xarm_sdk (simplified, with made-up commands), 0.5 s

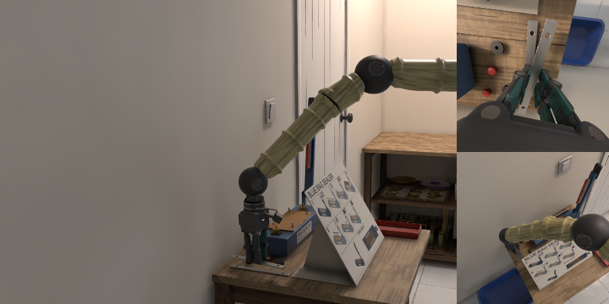R 921 -458 54, -2 0 -100, 80 60 -1, 17. Base. Camera 1432 1054 691, -27 -94 -19, -96 28 -3
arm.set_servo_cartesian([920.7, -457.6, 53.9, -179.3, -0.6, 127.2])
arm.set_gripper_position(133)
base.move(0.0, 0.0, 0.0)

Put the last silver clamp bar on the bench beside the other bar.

arm.set_servo_cartesian([940.8, -428.1, 19.2, -179.8, -0.2, 138.2])
arm.set_gripper_position(89)
